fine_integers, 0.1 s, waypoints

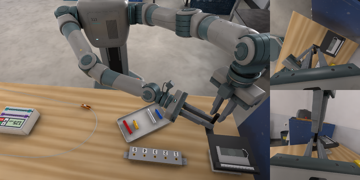R 792 441 102, 56 82 -11, 83 -56 0, 18. L 793 445 162, 5 1 -100, 92 40 5, 23. Camera 1063 158 635, -65 1 -76, 5 100 -3
79158,44059,10200,-17294,-9238,-15581,1775,79347,44470,16152,17048,25988,578,2273

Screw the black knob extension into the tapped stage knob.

79167,44022,10167,-17325,-9237,-15581,0,79366,44448,16214,5540,30471,336,2273
